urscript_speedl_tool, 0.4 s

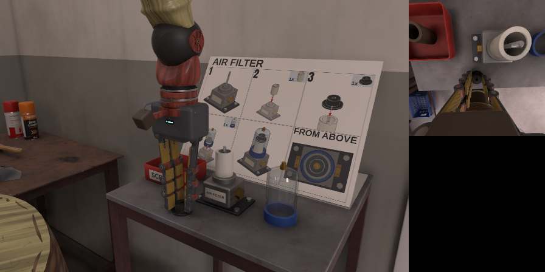R -42 277 525, 0 100 0, 81 0 -58, 24. Camera 305, 0 29 96, 100 0 0

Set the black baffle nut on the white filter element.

speedl(in_tool([0.001, 0.000, -0.021, 0.00, -0.01, -0.17]), a=5)
rq_move(224)
